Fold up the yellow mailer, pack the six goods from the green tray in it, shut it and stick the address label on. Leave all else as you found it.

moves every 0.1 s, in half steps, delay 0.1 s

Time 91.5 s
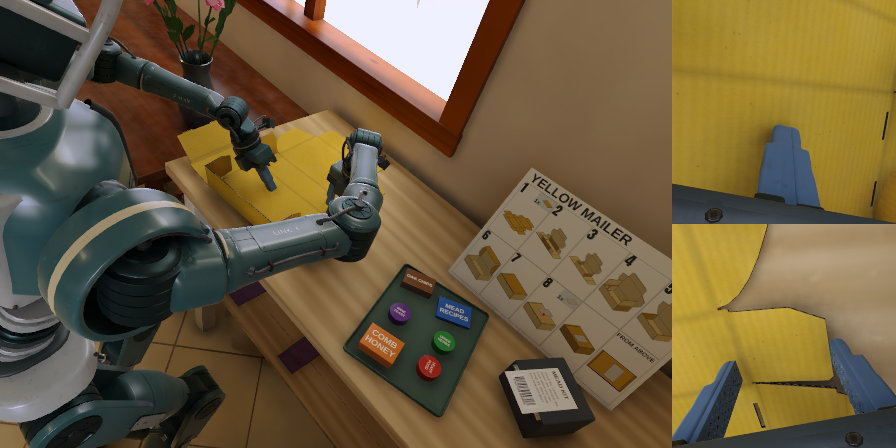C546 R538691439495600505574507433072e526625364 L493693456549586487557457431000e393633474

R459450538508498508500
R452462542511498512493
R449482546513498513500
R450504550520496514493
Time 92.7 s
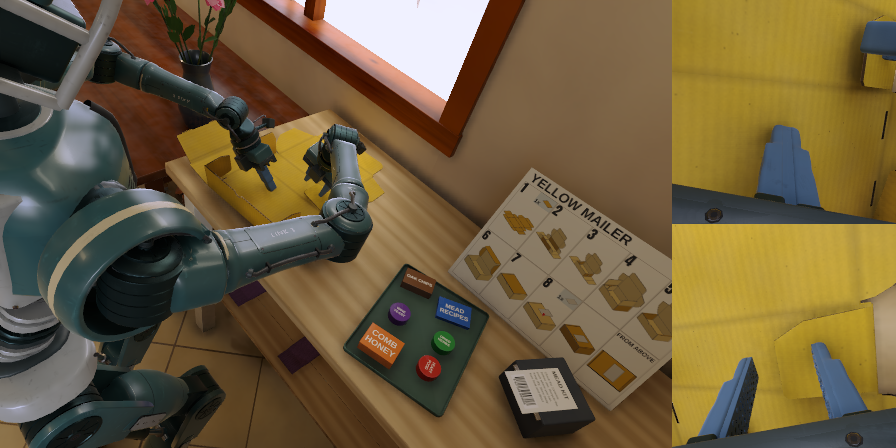C546 R520690459486593534574533441041e524629367 L493693456550586487557456431000e393633474

R503486497490502490500
R512462489480504482500
R528454477475506479500
R538466471477506481492
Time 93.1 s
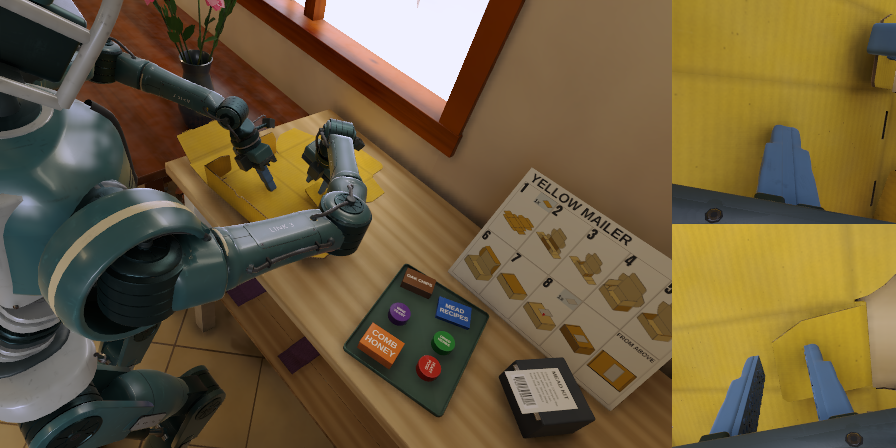C546 R521687458493596528575524438034e523625369 L493693456550586487557457431000e393633474

R543486474486504483500
R545500480496502480492
R547506483501502479500
R544506486502502481500
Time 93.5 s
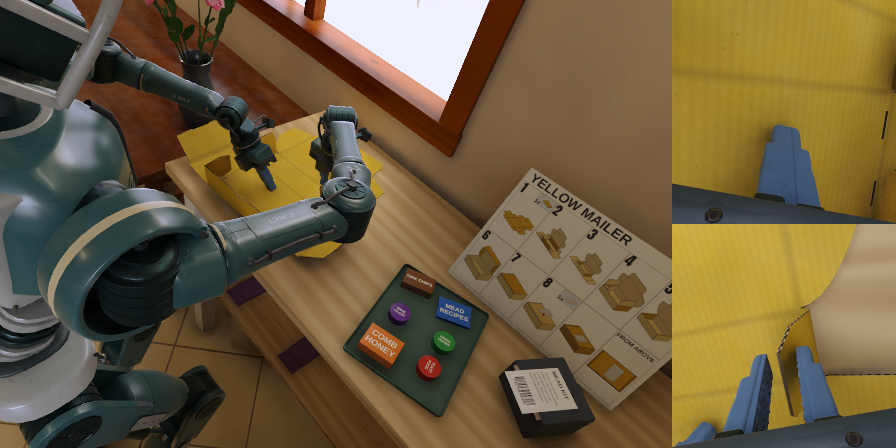C546 R529682452507598517575506434018e524620369 L493693456550586487557457431000e393633474

R529506491
R512504497
hold
R500504502500500500493
